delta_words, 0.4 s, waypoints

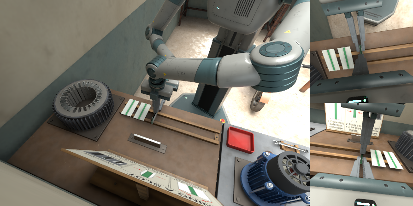R 33 645 496, -31 42 -85, -94 0 34, 11. L 20 620 464, 0 100 0, 94 0 -34, 0. Base. Camera 670, 2 77 63, 100 -2 0

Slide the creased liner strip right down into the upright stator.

R up 12 away 1 close 1 L right 26 up 35 near 10 tipaway 3 tipleft 9 B500500500
